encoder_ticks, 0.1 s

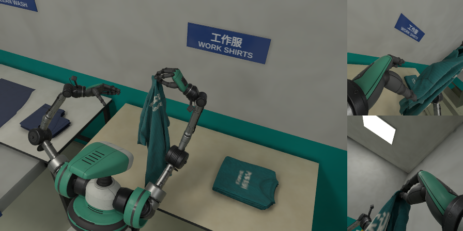R joints 132 12 2 46 113 -72 -15, 399 -145 1589, -14 99 -10, -1 10 100, 0, tips 16 37 125, 21 49 125, 8 51 126, -13 47 121, -28 49 109. L joints 149 66 -74 97 133 -61 70, 413 135 1380, -7 -95 -31, -99 11 -10, 96, tips 15 12 123, 21 -106 124, 4 -106 125, -13 -107 122, -28 -104 102. Torso joints 141. Base. Camera -613 -664 2336, 70 30 -65, 41 -91 2
3555,2186,2076,2571,3334,1230,1878,0,16,37,125,21,49,125,8,51,126,-13,47,121,-28,49,109,3749,2797,1203,3154,3556,1358,2847,96,15,12,123,21,-106,124,4,-106,125,-13,-107,122,-28,-104,102,141,0,0,2048

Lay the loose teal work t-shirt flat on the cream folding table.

3556,2173,2103,2550,3370,1203,1881,0,21,79,100,18,26,113,5,39,118,-13,48,121,-28,50,109,3754,2763,1203,3118,3575,1334,2900,96,15,12,123,21,-106,124,4,-106,125,-13,-107,122,-28,-104,102,141,0,0,2048
